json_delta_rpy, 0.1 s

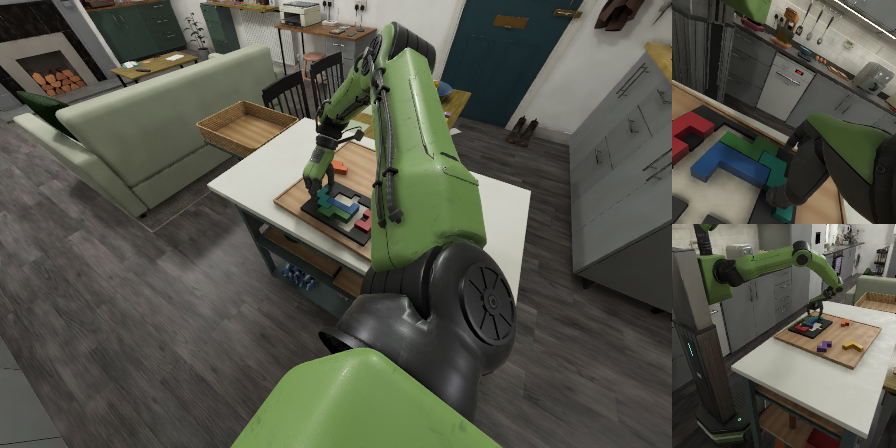R 424 -435 65, -12 4 -99, 0 100 4, 38, tips 15 10 124, 15 83 125, 6 44 74, -10 40 65. Base. Head -53 52. Camera 95 -61 548, 37 -50 -78, -80 -60 0

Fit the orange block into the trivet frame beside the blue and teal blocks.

{"arm": {"position": {"x": 6.2, "y": -10.9, "z": 4.6}, "rotation": {"roll": -0.5, "pitch": -1.0, "yaw": -3.8}, "grip": 0.44}}
